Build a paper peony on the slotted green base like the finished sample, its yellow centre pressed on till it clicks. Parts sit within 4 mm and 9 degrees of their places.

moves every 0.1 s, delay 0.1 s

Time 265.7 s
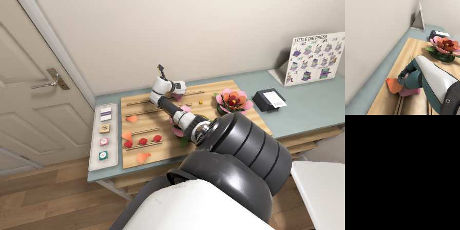C553 R511656420495586551597492522000t515539624i518550625m506544566r490540558l479540553e528617320 E447553

Ri500498499m500500501r500501501l500500501
Rl500500501
Rm500500501r499500501l500500501
R500493498t500504499m500500501r500500502l500500501
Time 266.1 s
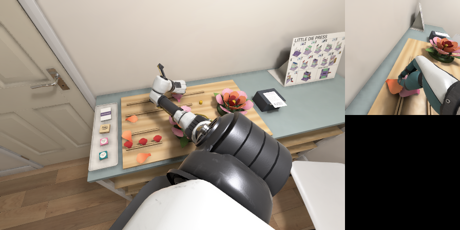C553 R511656420495586551597492522000t515538624i518549625m506544567r490541560l478540554e528616320 E447553

R500484498i501500500m500500502
R501472494i500501500r500500501l501500501
R503464485i500501500
R504462477
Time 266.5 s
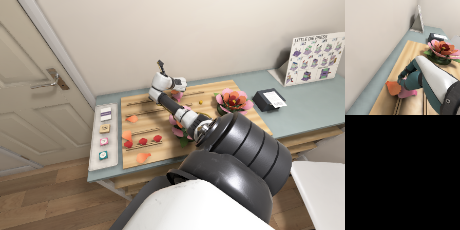C553 R511646418495586551597492522000t514538624i518549625m506544569r490541561l479540555e533616320 E447553

R505465474r500500501
R504475480l500499501
R501488489t500504498m500500501
hold
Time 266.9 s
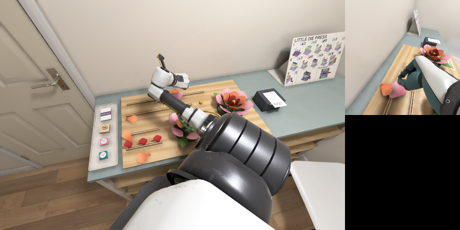C553 R512637410495586551597492522000t514538624i518548625m506544569r490541562l479540556e540615320 E447553

R499499499
Rm500500499r500500499l500501499
hold
R500498499
R500498500m500500499
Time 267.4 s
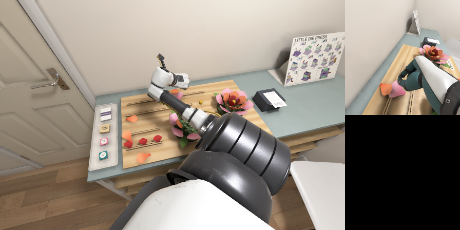C553 R512637410495586551597492522000t514537624i518548625m506544569r490541561l478540555e540615320 E447553

hold
Rr500500499
hold
hold
R495511508505504504500t500502499i500504501r499500500
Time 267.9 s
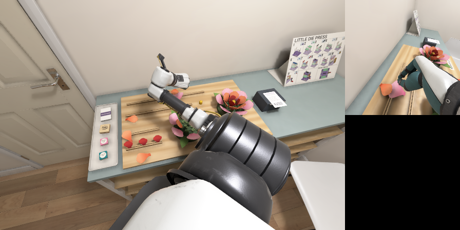C553 R513637410495586551597492522000t514537624i518548625m506544568r490541560l478540555e540615320 E447553

R491525517509508509500t500493500i499514502m500500503r500500502l500500501
R490537519510508512500t500483500i498524502m500500505r500498503l500500502
R492540516509507510500t500481500i497526501m500500505r500498504
R495537509506504507500t500487500i498519499r500499503l500500502
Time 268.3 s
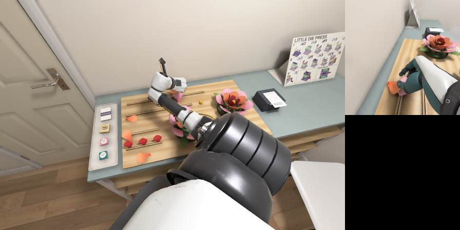C553 R509650418490579561599503512019t514523624i516569627m506544573r490539564l478540557e532617318 E447553

R498527503t500495500i499507498
R500514499t501500500i500501499r500501501
Ri500498499r500501501l501499502
hold
